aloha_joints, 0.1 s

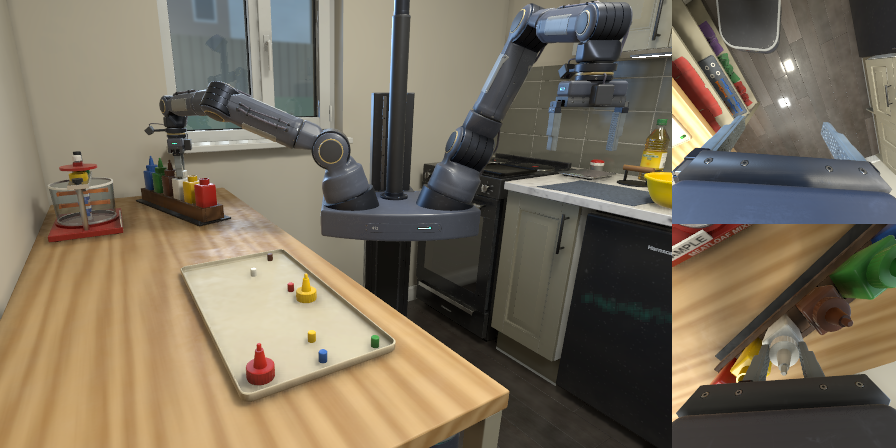R joints 90 47 -66 51 57 87 124, -161 -734 146, 0 0 -100, -98 -19 0, 40. L joints 0 10 -1 87 -20 83 1, 430 308 306, 0 0 -100, 0 100 0, 110. Torso joints 583. Base. Camera 1267 -187 395, -96 0 -29, 0 100 0
[0.007, 0.179, -0.013, 1.513, -0.350, 1.450, 0.022, 1.00, 1.576, 0.823, -1.143, 0.884, 1.001, 1.522, 2.159, 0.36, 0.583, 0.000, 0.000, 0.000]

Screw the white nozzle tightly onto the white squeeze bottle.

[0.007, 0.179, -0.013, 1.513, -0.351, 1.451, 0.023, 1.00, 1.568, 0.840, -1.180, 0.886, 1.034, 1.531, 2.620, 0.28, 0.583, 0.000, 0.000, 0.000]
